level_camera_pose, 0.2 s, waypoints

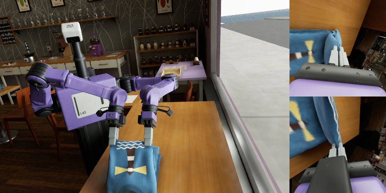R -189 462 711, -13 77 -63, -15 -64 -75, 9. L -39 462 680, -14 77 -63, -15 -64 -75, 7. Base. Camera 1444, -4 35 93, 99 11 0
R453615428487577437485436425009 L490616420486577437485436425007 B500500500

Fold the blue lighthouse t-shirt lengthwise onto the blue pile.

R453615428487577438485436424005 L490615420487577438485436424006
